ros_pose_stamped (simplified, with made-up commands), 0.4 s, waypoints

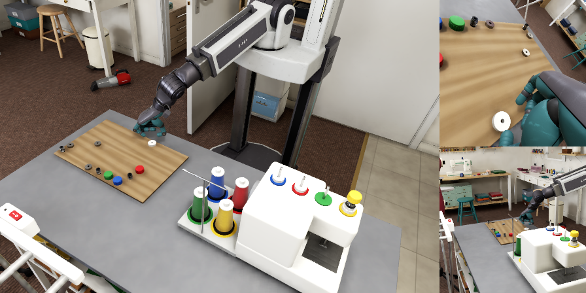R 566 -167 45, -6 12 -99, 53 -84 -13, 23, tips 17 19 106, 17 77 105, 7 36 86, -9 31 78, -18 32 70. Base. Camera 1201 523 798, -65 -39 -65, -56 82 6
pose: {position: {x: 0.5659, y: -0.1666, z: 0.0449}, orientation: {x: -0.959, y: -0.275, z: 0.012, w: 0.066}}
gripper: {position: 0.0226}
thumb: {thumb_x: 0.0165, thumb_y: 0.0192, thumb_z: 0.1057}
index: {index_x: 0.0167, index_y: 0.0770, index_z: 0.1052}
middle: {middle_x: 0.0066, middle_y: 0.0364, middle_z: 0.0863}
ring: {ring_x: -0.0087, ring_y: 0.0313, ring_z: 0.0782}
little: {little_x: -0.0177, little_y: 0.0319, little_z: 0.0697}
base: {forward: 0.0000, left: 0.0000, turn_left: 0.000}

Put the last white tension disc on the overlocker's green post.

pose: {position: {x: 0.5641, y: -0.1691, z: 0.0060}, orientation: {x: -0.959, y: -0.275, z: 0.016, w: 0.065}}
gripper: {position: 0.0223}
thumb: {thumb_x: 0.0164, thumb_y: 0.0190, thumb_z: 0.1057}
middle: {middle_x: 0.0066, middle_y: 0.0360, middle_z: 0.0856}
ring: {ring_x: -0.0088, ring_y: 0.0312, ring_z: 0.0771}
little: {little_x: -0.0175, little_y: 0.0322, little_z: 0.0705}
